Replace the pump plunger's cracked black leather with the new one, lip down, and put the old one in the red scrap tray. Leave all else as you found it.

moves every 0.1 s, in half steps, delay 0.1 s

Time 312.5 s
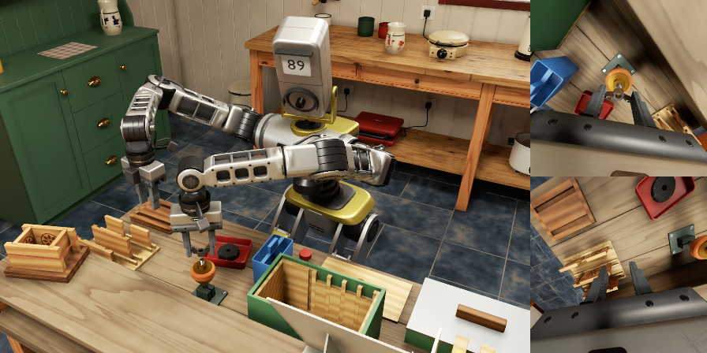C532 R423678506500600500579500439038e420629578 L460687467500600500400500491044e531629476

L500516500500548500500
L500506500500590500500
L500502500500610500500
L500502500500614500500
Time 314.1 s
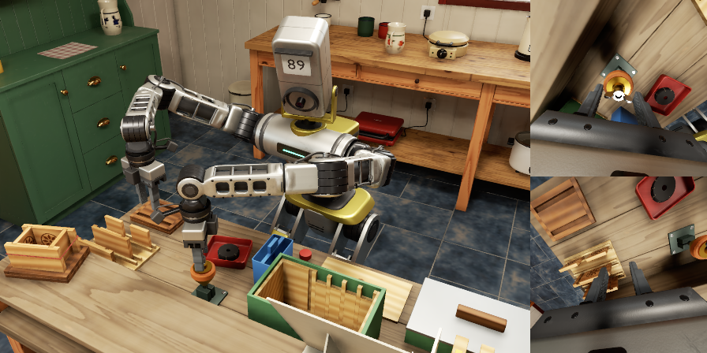C532 R423678506500600500579500439038e420629578 L459691467500600500503500600054e531637471

L504496501
L523488500
L538480499
L531484499
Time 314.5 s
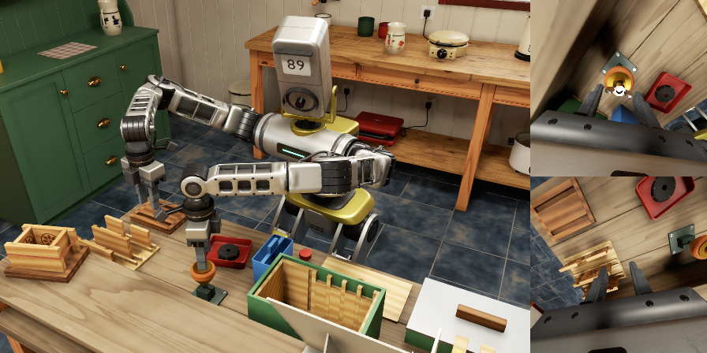C532 R423678506500600500579500439038e420629578 L463690467500600500502500600054e533636470

hold
hold
L500500500500500500460
L500500500500500500460
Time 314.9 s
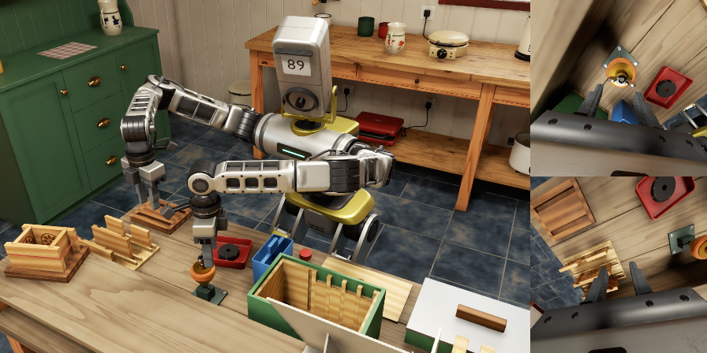C532 R423678506500600500579500439038e420629578 L465688467500600500502500600054e537634469

L500500500500500500460
L500500500500500500486
L498500496
L488500473500498500500
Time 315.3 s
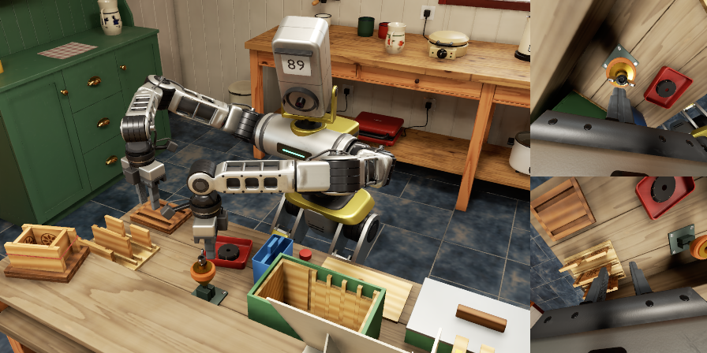C532 R423678506500600500579500439038e420629578 L465688467500600500502500600000e538634469

L472502454
L452502471
L438502505500498500500
L450500542
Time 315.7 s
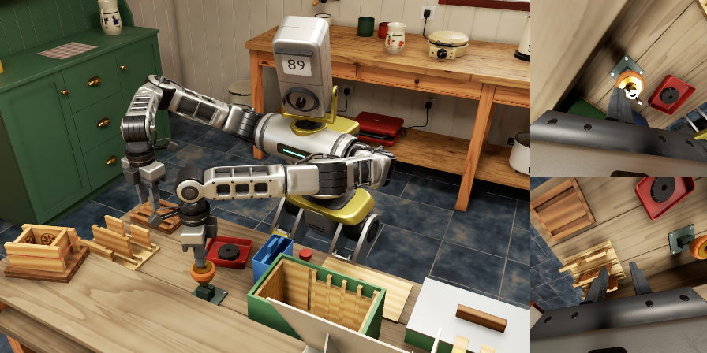C532 R423678506500600500579500439038e420629578 L458688461500600500501500600000e531637472

R500500500 L479500564
L520498563
L552500544502498501500e556468473
L566500503
